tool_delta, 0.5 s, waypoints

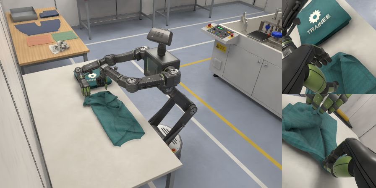R -426 1246 1720, 16 94 -31, 49 -35 -80, 0, tips 15 46 123, 22 50 126, 7 52 127, -13 47 121, -28 49 109. L -281 1156 1712, 9 98 -15, 50 -18 -85, 50, tips 14 -14 124, 21 -79 125, 4 -79 126, -13 -80 121, -27 -82 109. Base. Camera 1274, 1 58 81, 100 -2 0

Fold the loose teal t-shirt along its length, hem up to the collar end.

R500500500t505537477i496475487m497485492r500501500l500500500 L493590503512500502499t500500500m500500500r500500500l500499500 B500500500
